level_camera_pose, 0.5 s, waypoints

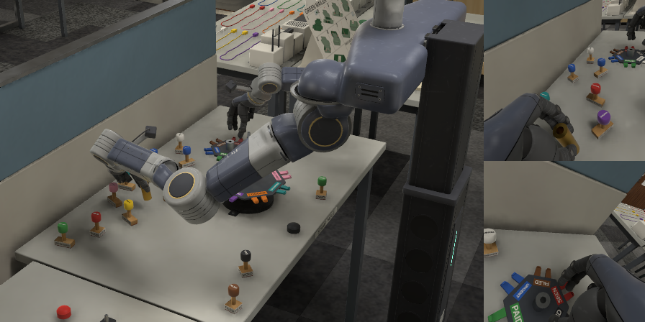R -6 939 1963, -17 98 -7, -38 0 93, 42, tips 15 18 124, 24 75 125, 6 76 125, -10 40 66, -21 39 59. L -243 930 1611, 41 90 17, 38 0 -93, 14, tips 15 -31 124, 23 -59 124, 6 -61 125, -9 -40 59, -21 -40 53. Base. Camera 1005, 0 47 88, 100 -1 0
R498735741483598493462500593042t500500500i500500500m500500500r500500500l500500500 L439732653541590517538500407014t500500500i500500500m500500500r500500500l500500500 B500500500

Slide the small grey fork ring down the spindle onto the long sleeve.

L453722656539591517538501407000t501484495i499507498m500509496r499498497l500498497
